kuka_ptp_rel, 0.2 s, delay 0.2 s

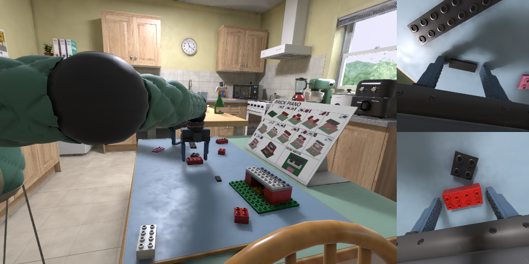R joints 94 -8 -96 80 -86 84 -23, 665 376 33, 0 0 -100, 93 36 0, 80. L joints 62 96 -66 118 90 -84 -3, 538 632 24, 0 0 -100, -43 -90 0, 64. Torso joints 513. Camera 761 -355 309, -11 97 -22, 99 12 3

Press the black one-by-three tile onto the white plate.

R: PTP_REL {A1 0.00, A2 -0.08, A3 0.01, A4 -0.09, A5 0.07, A6 0.08, A7 -0.01}
R: GRIP(39.5)
L: PTP_REL {A1 -0.02, A2 0.03, A3 -0.01, A4 -0.04, A5 0.09, A6 -0.01, A7 -0.08}
L: GRIP(23.7)
